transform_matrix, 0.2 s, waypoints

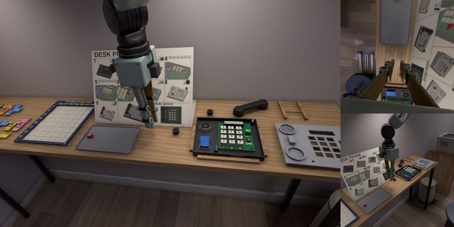R 690 -586 92, -2 1 -100, -7 -100 0, 23. Camera 480 -83 520, 21 -77 -61, -98 -18 -11
matrix: 0.997 -0.071 -0.020 0.690 -0.071 -0.997 0.005 -0.586 -0.020 -0.004 -1.000 0.092; gripper: 0.023

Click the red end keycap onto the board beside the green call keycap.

matrix: 0.996 -0.092 -0.002 0.790 -0.092 -0.996 -0.003 -0.578 -0.002 0.003 -1.000 0.092
